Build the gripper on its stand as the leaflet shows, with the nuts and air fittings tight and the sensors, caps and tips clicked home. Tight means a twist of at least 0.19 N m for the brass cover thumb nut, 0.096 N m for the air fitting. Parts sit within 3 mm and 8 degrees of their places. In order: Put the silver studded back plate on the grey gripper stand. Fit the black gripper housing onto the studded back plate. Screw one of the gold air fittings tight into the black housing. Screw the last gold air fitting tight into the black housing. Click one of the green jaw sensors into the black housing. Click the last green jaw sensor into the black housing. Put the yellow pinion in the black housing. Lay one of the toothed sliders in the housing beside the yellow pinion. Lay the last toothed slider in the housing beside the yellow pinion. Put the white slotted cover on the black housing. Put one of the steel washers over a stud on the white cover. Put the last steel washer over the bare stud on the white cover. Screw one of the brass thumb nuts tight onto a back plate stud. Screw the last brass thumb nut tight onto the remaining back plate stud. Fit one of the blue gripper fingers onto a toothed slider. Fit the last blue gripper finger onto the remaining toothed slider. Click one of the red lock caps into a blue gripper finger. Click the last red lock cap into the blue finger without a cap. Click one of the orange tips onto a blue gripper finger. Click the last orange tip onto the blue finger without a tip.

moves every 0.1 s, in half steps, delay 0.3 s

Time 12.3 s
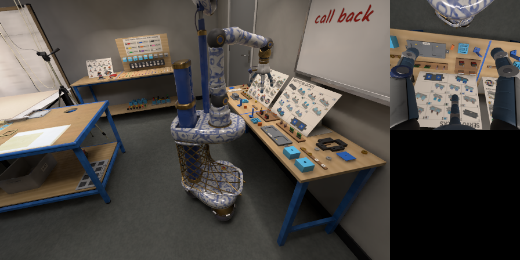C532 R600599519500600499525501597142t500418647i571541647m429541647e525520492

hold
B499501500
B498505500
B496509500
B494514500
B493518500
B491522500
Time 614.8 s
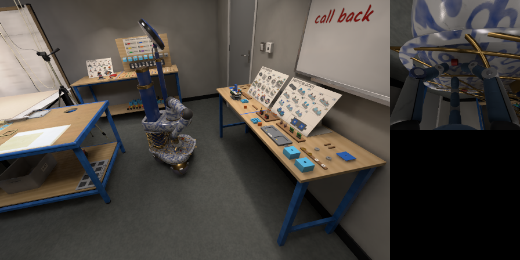C532 R433778603510591540426480564028t500478646i519511647m482511646e470655556

R501508502496500500500t500499501i503502501m497502501e505510504
R500506500e497506499
hold
hold
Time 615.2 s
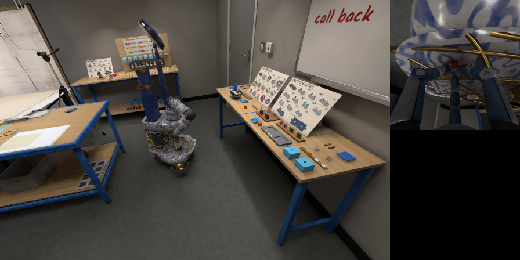C532 R433780604507594533425483564015t500483645i512507644m487507644e475658559

R500500500
hold
hold
hold
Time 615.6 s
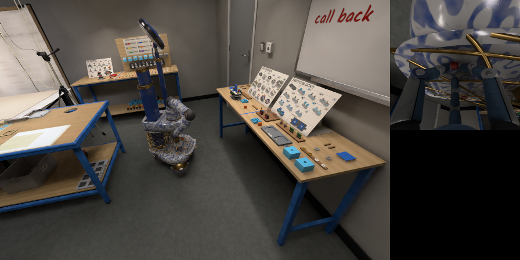C532 R433781604507594532426483565026t500480646i518511646m482510646e474659559

hold
hold
R500500500
R500502500
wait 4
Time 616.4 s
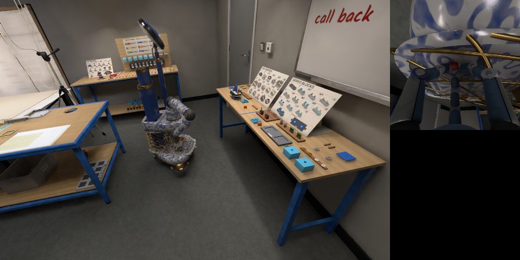C532 R433782604507594532426483565026t500480646i518511646m482510646e475659559

hold
hold
hold
hold
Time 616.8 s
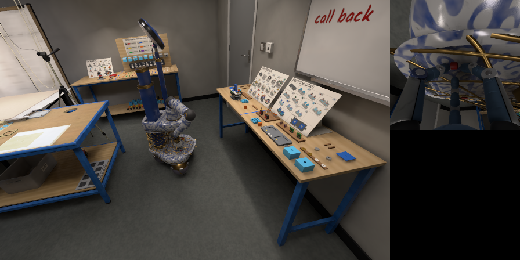C532 R433782604507594532426483565026t500480646i518511646m482510646e474659559

R503500501
hold
hold
Rt500502500i498499500m501499500
Rt500505500i496498500m503498500
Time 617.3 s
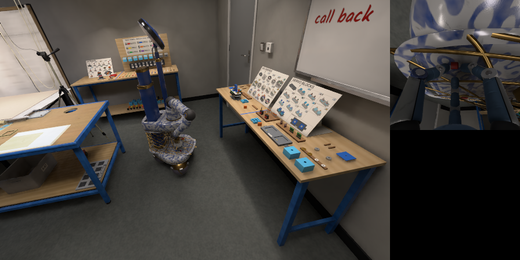C532 R433782605507594532426483565026t500480646i518511646m482510646e475659559

hold
Rt500505500i496498500m503498500
Rt500504500i496497500m503498500
Rt500499500i500499500m503498501
Rt500499500m503498501
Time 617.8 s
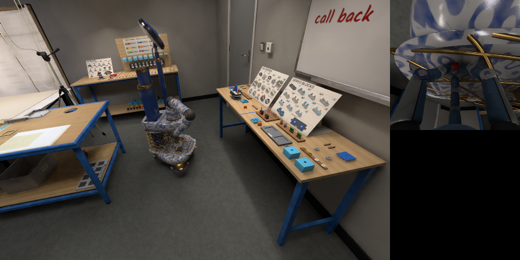C532 R433782604507594532426483565020t500484647i515509646m484509646e475659559

Rt500504498i496497497m502499498
Rt500507497i493496497m504498497
hold
Ri495495498
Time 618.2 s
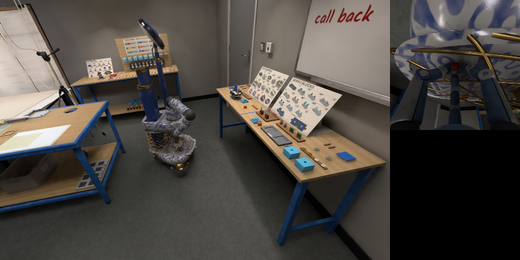C532 R433782604507594532426483565016t500484647i514509647m487507647e475659559

Rt500502499i497495498m499501500
hold
hold
Ri498495498
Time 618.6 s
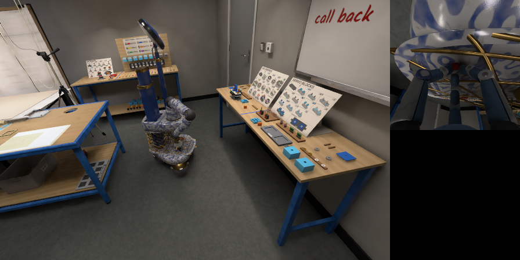C532 R433782604507594532426483565010t500487646i512509646m490505644e475659559

hold
hold
hold
hold
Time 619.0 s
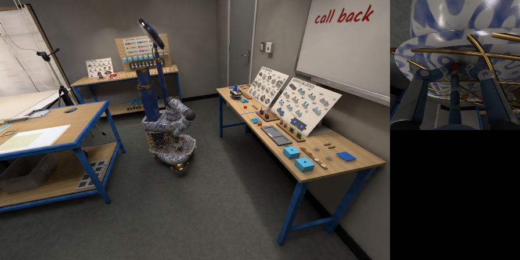C532 R433782604507594532426483565012t500486646i512509646m489506644e475659559

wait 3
R500498500
R500494500
R500494500
R500494500
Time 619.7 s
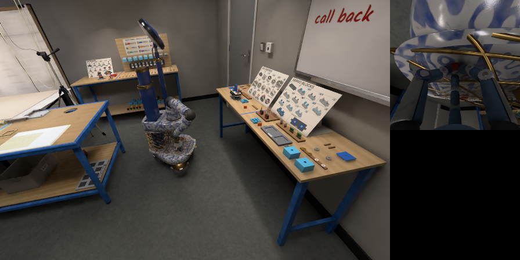C532 R433782604507594532426483565012t500486646i512509646m489506644e475659559

R500494500
R500496500
hold
R500498500
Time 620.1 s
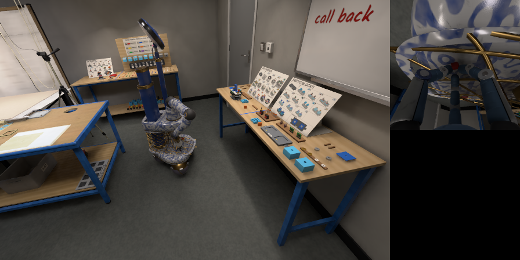C532 R433781605507594532426483565012t500486646i513508646m489506644e475658559

hold
hold
hold
hold
